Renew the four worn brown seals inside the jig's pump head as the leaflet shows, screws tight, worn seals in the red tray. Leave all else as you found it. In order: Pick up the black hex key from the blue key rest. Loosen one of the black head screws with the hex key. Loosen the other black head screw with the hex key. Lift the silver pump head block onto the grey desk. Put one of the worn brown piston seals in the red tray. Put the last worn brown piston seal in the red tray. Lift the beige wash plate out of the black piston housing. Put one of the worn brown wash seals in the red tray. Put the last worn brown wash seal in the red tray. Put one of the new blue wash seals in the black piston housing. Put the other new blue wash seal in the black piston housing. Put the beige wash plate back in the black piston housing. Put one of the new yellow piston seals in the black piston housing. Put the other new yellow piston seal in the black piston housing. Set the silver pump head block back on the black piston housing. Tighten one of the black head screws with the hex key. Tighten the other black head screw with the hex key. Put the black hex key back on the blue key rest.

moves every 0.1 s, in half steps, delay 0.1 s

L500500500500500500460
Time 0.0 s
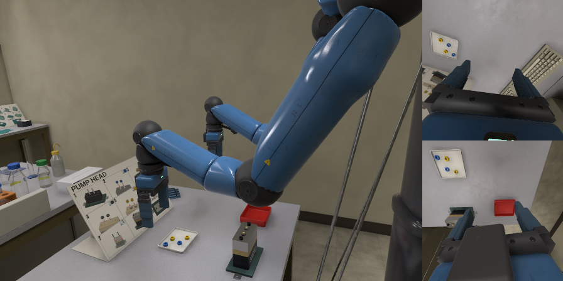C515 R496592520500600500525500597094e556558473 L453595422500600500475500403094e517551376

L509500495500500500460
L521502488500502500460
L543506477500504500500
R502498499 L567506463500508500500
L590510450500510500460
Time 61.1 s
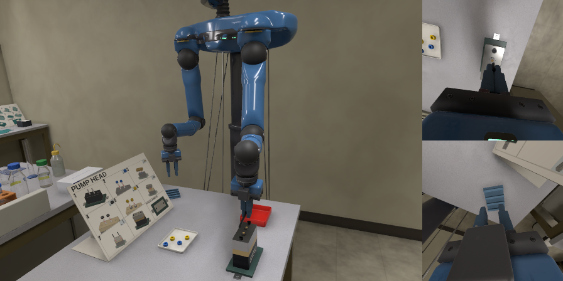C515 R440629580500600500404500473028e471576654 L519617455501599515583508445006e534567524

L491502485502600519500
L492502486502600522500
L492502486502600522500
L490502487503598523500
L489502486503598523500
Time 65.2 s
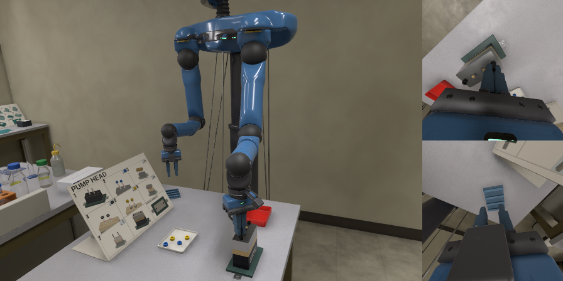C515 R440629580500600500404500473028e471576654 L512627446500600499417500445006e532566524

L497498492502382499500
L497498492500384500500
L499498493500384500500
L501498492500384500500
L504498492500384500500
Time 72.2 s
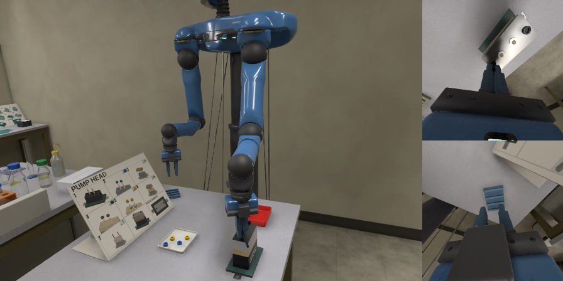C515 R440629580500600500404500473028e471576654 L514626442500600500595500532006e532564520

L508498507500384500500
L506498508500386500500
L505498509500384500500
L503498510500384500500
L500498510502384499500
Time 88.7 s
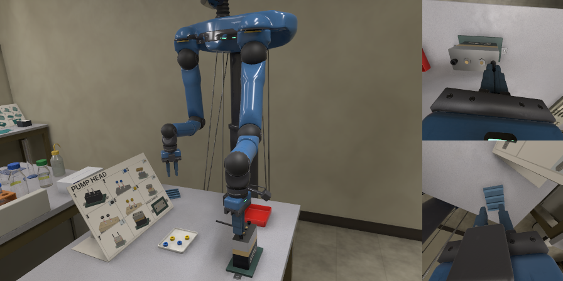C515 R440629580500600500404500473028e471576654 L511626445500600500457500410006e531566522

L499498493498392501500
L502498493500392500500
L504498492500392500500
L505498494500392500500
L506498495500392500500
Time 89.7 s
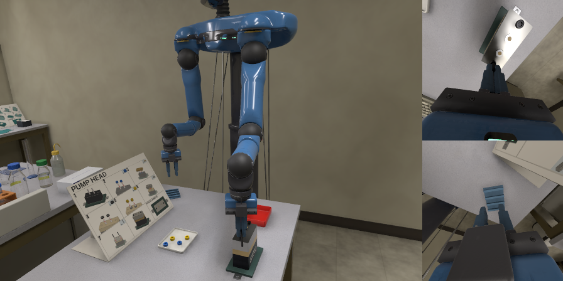C515 R440629580500600500404500473028e471576654 L514626442500600500599500514006e532564520

L508500504500392500500
L506500505502392499500
L505500506502392499500
L503500508500390500500
L503500508500394500500
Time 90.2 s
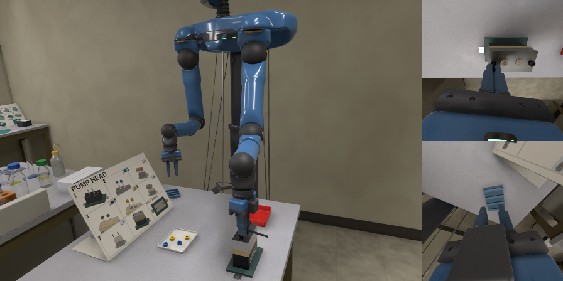C515 R440629580500600500404500473028e471576654 L515626443500600500538500592006e533565521

L501500507500412500500
L499500506500432500500
L500500503500462500500
hold
L500500500500498500500
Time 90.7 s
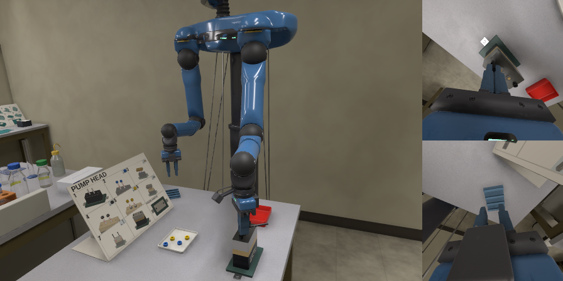C515 R440629580500600500404500473028e471576654 L516626444499600500477500597006e533566522

hold
hold
L500498500499504498500
L500496500499506498500
L500488500
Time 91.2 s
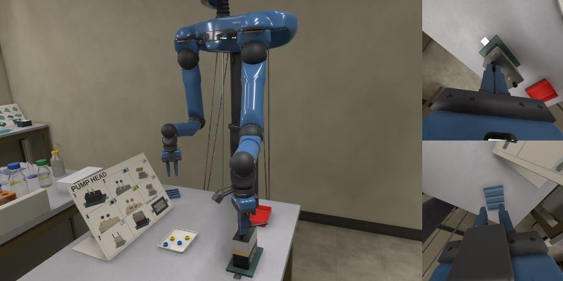C515 R440629580500600500404500473028e471576654 L516625444500600500479500598006e533566523

L500478500
L495470491
L491468485501498502500
L488476481
L488488481500498500500
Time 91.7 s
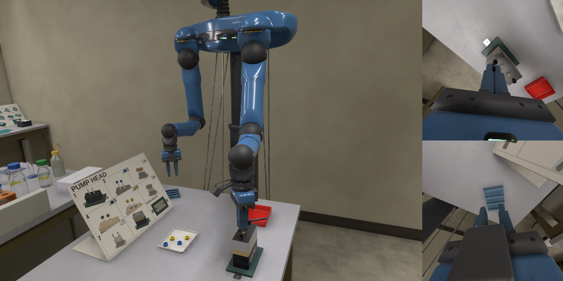C515 R440629580500600500404500473028e471576654 L514619442499600500478500598006e532564519

L493494488
hold
hold
hold
hold
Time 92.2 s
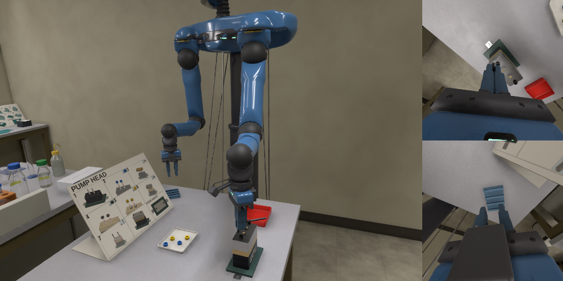C515 R440629580500600500404500473028e471576654 L513618440500600500478500598006e531563518

B499500501
B494497511
B486493528
B479490542
R503496508 B477489544
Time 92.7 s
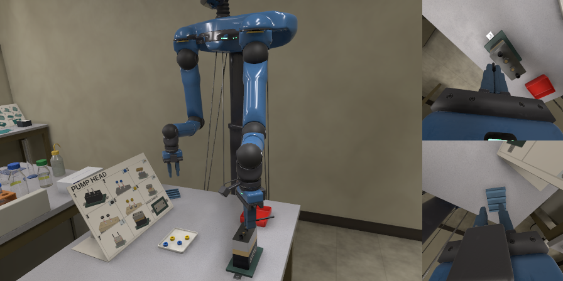C515 R445630579500600500406500466028e470576656 L528619445500600500471500596006e540563525

B481491534
B491496516
B499500506
B502501508
B502500517
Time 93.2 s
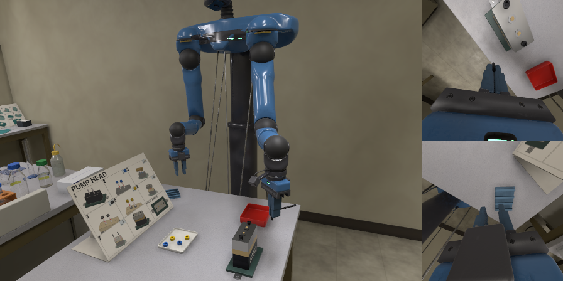C515 R450629580500600500409500459028e469576658 L543618453500600500464500593006e549563532

B501500525
B500500532
B499500539
B499500545
B499500551
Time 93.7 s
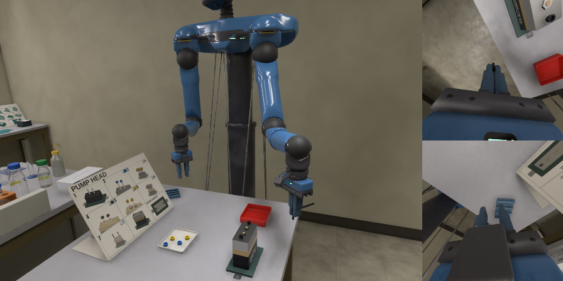C515 R457629572500600500415500447028e465576650 L566618457500600499452500587006e562563536

B500500557
B501500562
B501500566
B500500571
B499500575
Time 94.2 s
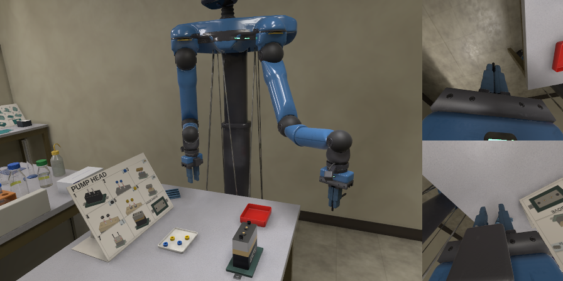C515 R472629557500600500431500428028e461576636 L606618472500600500432500573006e582563549

B499500577
B500500579
B500500581
B500500582
B500500582
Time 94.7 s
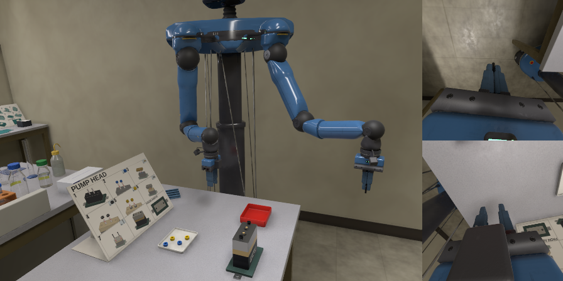C515 R496629546500600500456500410028e462576618 L649618506500600500413500549006e604563572

B500500581
B500500581
B500500579
B500500576
B500500573
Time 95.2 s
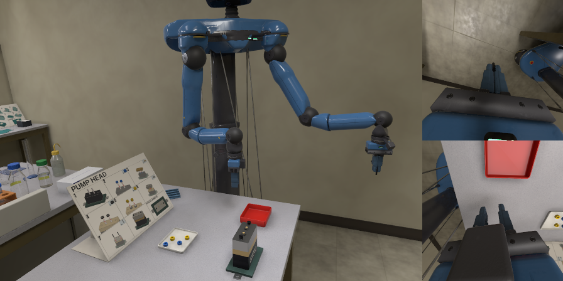C515 R522629542500600500485500401028e467576600 L680618551500600500402500520006e617563599

B500500569
B500500565
B500500560
B500500554
B500500548
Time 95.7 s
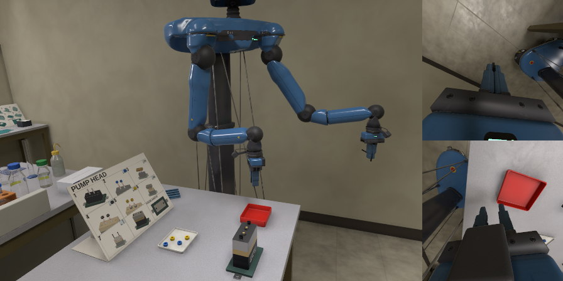C515 R543629545500600500509500400028e476576588 L694618591500600499400500496006e621563623

B500500542
B500500536
B500500529
B500500522
B500500514
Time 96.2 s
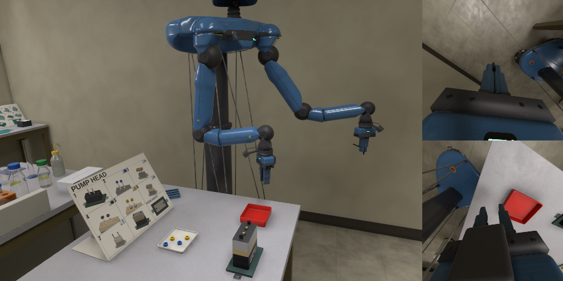C515 R553629549500600500522500402028e481576583 L697618614500600499401500483006e620563636

B500500507
hold
hold
hold
hold
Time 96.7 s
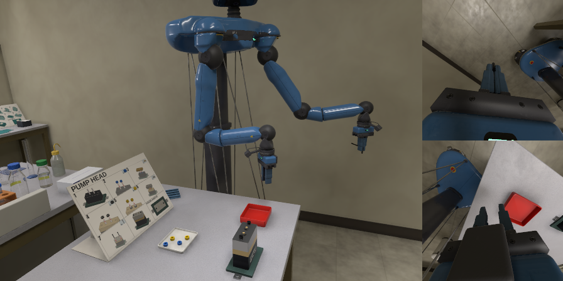C515 R554629549500600500523500403028e482576582 L697618616500600500402500482006e620563637

R494498489500508500540
R489498476500518500540
R482496454500532500540
R474494431500546500538
R466492410500558500500
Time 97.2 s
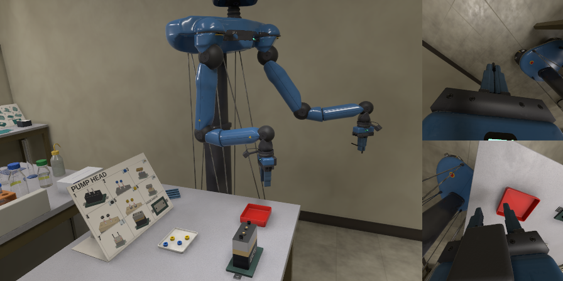C515 R550628539500600500500500400062e484576584 L697618616500600500402500482006e620563637

R459490398498568501500
R457490392498572501500
R457490392498574501500
R458490391498574501500
R457490389498574501500
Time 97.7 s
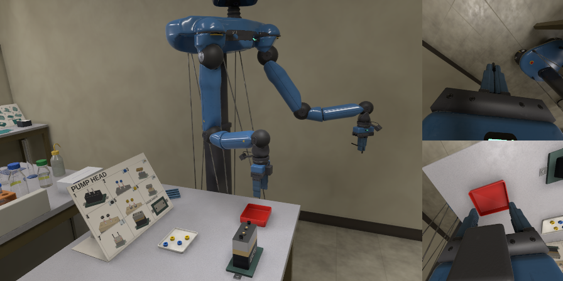C515 R539626510500600500437500422071e495577576 L697618616500600500402500482006e620563637

R455490390500574500500
R455490390500574500500
R457490389498576501500
R457490389498576501500
R457490389498574501500
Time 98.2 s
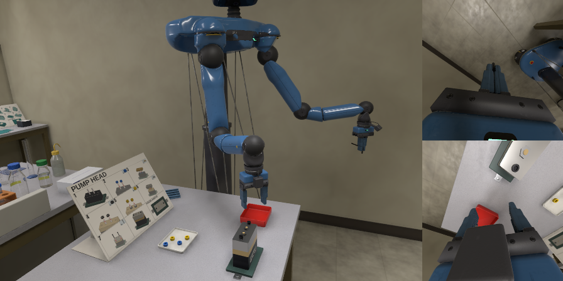C515 R528624479501600500402501482071e502574555 L697618616500600500402500482006e620563637

R458490393498570501500
R462490405498564501500
R468490423500554500500
R478492446500536500500
R488496469498520501500
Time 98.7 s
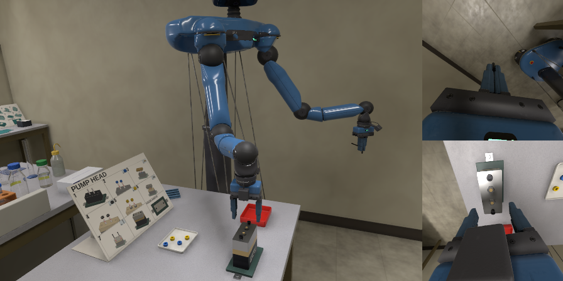C515 R519621456500600501407500536071e503566534 L697618616500600500402500482006e620563637

R495498486498510501500
hold
hold
hold
R500512500
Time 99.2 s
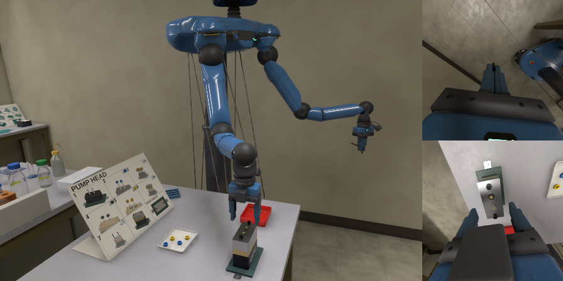C515 R518621454500600500408500540071e503566533 L697618616500600500402500482006e620563637

R500524500
R500536500
R500544500
R500546500
R500542500
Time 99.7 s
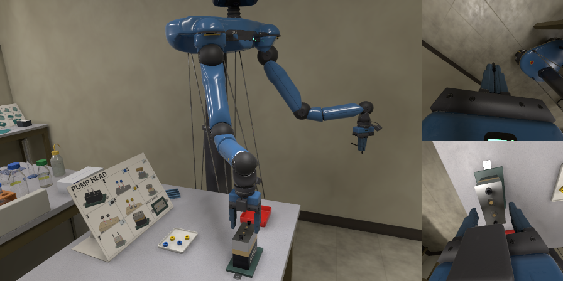C515 R518632454500600500408500540071e503565532 L697618616500600500402500482006e620563637

R500528500
R500516500
R500506500
hold
hold
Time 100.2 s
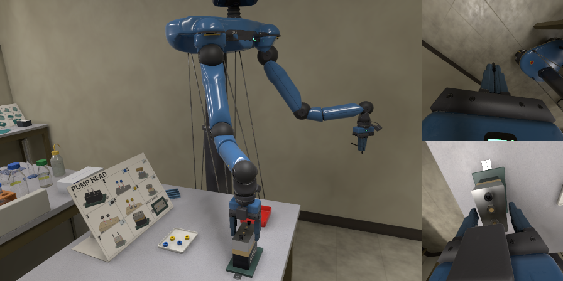C515 R518636454500600500408500540071e504565532 L697618616500600500402500482006e620563637

R500500500500500500469
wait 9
R500498500
hold
hold
R500484500
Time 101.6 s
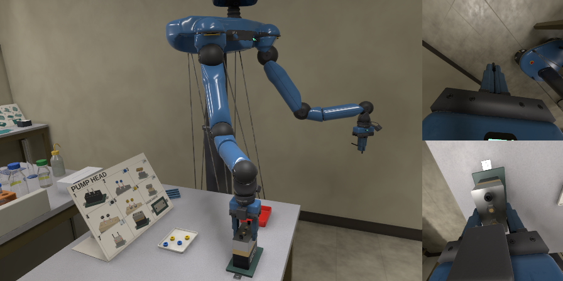C515 R518636454500600500408500540054e504565532 L697618616500600500402500482006e620563637

R500468500
R502444499
R500424503
R497420502
R491432505
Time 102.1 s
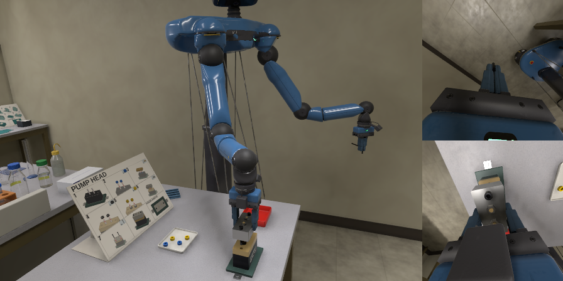C515 R518622454500600500408500540054e503566533 L697618616500600500402500482006e620563637

R476462506
R460496511
R439530517
R423552522
R413566525
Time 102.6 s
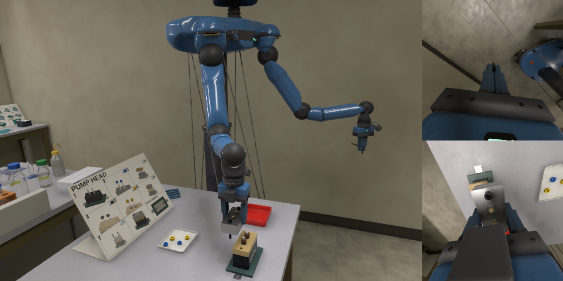C515 R505626457500600500408500540054e498568537 L697618616500600500402500482006e620563637

R413568525
R428566521
R449562516
R472554509
R488544504
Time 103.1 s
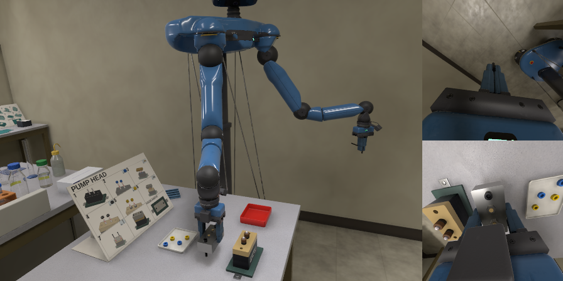C515 R488645462500600500408500540054e493570540 L697618616500600500402500482006e620563637

R498538501
R501536502
R501524502
R500516500500500500517
R500508500
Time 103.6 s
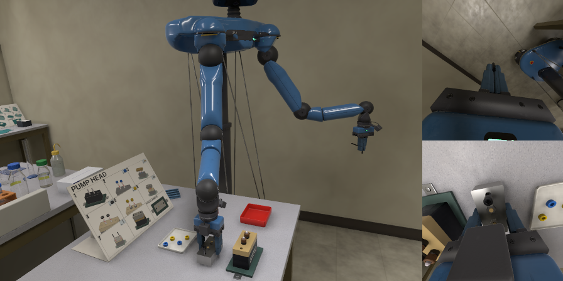C515 R487655462500600500408500540054e493568536 L697618616500600500402500482006e620563637

hold
hold
hold
hold
hold
hold
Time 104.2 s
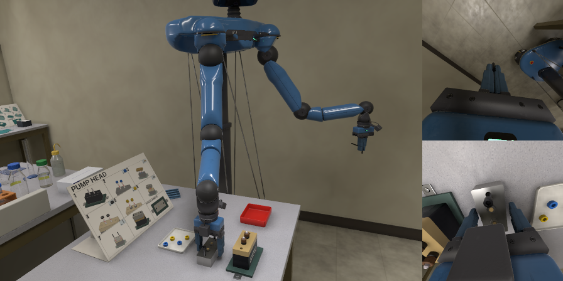C515 R487655462500600500408500540071e493568536 L697618616500600500402500482006e620563637

hold
R500488500
R501474502
R500456503
R498442501
R500432500
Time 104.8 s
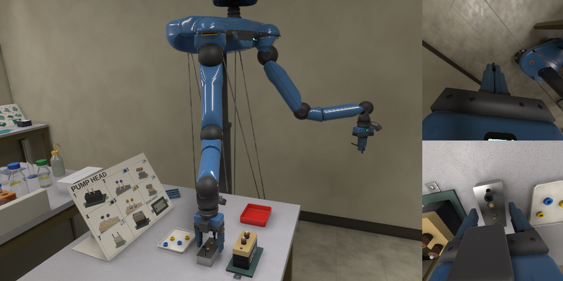C515 R487648462500600500408500540071e493569540 L697618616500600500402500482006e620563637

R504432499
R513436497
R523440497500500500460
R538450496500500500460
R551462494500500500460
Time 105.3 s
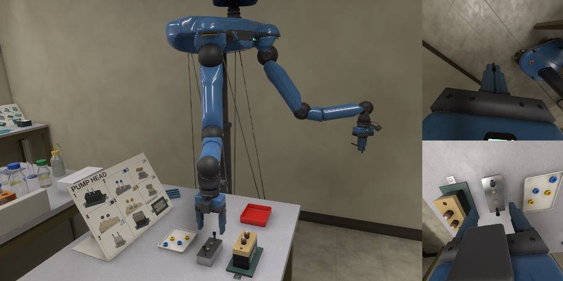C515 R491631461500600500408500540071e495570541 L697618616500600500402500482006e620563637

R552478492
R549492492
R554500491502500499467
R559502492
R567508491
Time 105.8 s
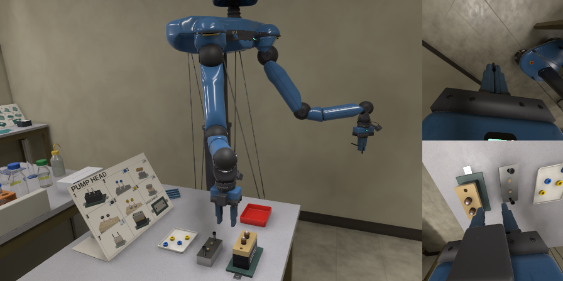C515 R506627460500600501408499540028e499569539 L697618616500600500402500482006e620563637

R569514492
R552514492
R530512497
R512506499499500498500
hold
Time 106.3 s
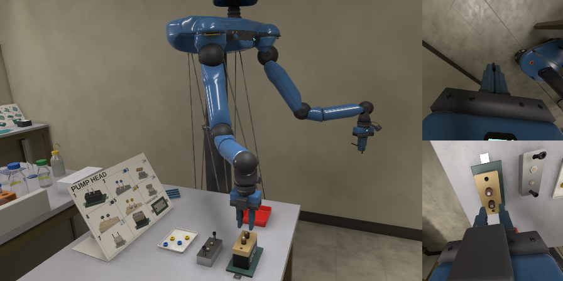C515 R520630458500600501408499540028e504567536 L697618616500600500402500482006e620563637

R498500501
hold
R500502500
R499508498
R499516498
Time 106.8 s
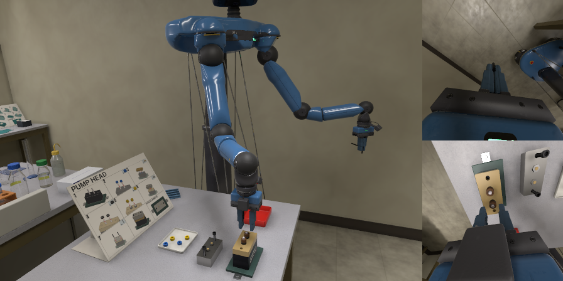C515 R520631458500600500408500540028e504567536 L697618616500600500402500482006e620563637

R500524500
R498528501
R498520501
R500512500
hold
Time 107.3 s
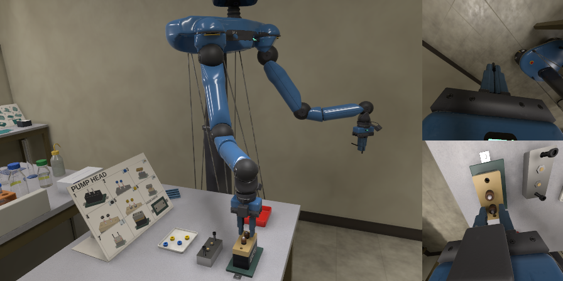C515 R520637458500600500408500540028e504567535 L697618616500600500402500482006e620563637

hold
R498500501498500501484
R498500501
hold
hold
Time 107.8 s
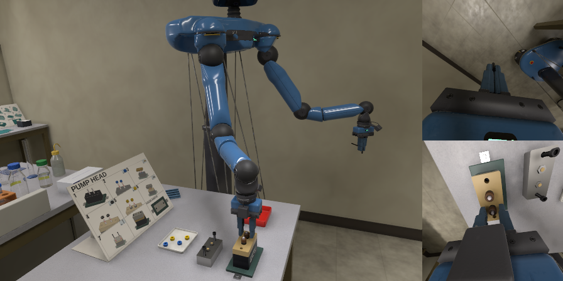C515 R520637458500600500408500540028e504567536 L697618616500600500402500482006e620563637

hold
hold
hold
hold
R500486500500500500495
R500472500
